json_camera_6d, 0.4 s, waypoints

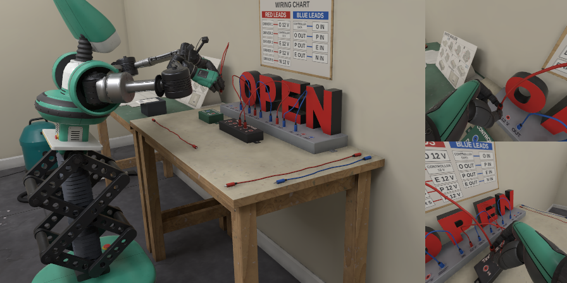R 31 -228 1900, 46 49 74, 83 6 -55, 1, tips 13 35 124, 16 58 126, 7 44 65, -10 42 58, -21 41 52. L 33 -310 2145, 70 70 14, -10 28 -95, 0, tips 14 -36 124, 16 -57 126, 7 -45 63, -10 -43 56, -21 -41 51. Base. Camera 578, -6 -95 -31
{"right": {"position": [0.031, -0.228, 1.900], "rotation": [0.312, -0.870, 0.382, 0.833, 0.057, -0.551], "gripper": 0.001, "thumb": [0.013, 0.035, 0.124], "index": [0.016, 0.058, 0.126], "middle": [0.007, 0.044, 0.065], "ring": [-0.010, 0.042, 0.058], "little": [-0.021, 0.041, 0.052]}, "left": {"position": [0.033, -0.310, 2.145], "rotation": [0.710, -0.650, -0.270, -0.102, 0.285, -0.953], "gripper": 0.000, "thumb": [0.014, -0.036, 0.124], "index": [0.016, -0.057, 0.126], "middle": [0.007, -0.045, 0.063], "ring": [-0.010, -0.043, 0.056], "little": [-0.021, -0.041, 0.051]}, "base": [0.000, 0.000, 0.000]}

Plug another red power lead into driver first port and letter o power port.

{"right": {"position": [0.046, -0.167, 1.930], "rotation": [0.315, -0.888, 0.335, 0.823, 0.080, -0.562], "gripper": 0.000, "thumb": [0.016, 0.049, 0.119], "index": [0.018, 0.043, 0.120], "middle": [0.007, 0.045, 0.063], "ring": [-0.010, 0.043, 0.056], "little": [-0.021, 0.042, 0.052]}, "left": {"position": [0.064, -0.252, 2.174], "rotation": [0.680, -0.687, -0.256, -0.088, 0.270, -0.959], "gripper": 0.000, "thumb": [0.016, -0.051, 0.119], "index": [0.018, -0.042, 0.121], "middle": [0.007, -0.045, 0.063], "ring": [-0.010, -0.043, 0.056], "little": [-0.021, -0.040, 0.052]}, "base": [0.000, 0.000, 0.000]}
